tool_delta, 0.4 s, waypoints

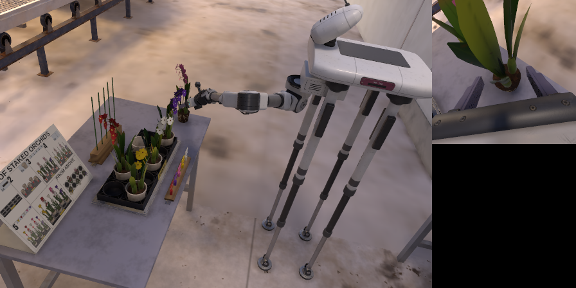R -38 987 1632, -50 65 58, 76 0 65, 80. Base. Camera 1107, 8 61 79, 99 -13 0

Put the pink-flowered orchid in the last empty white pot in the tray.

R501499555500500500460 B500500500
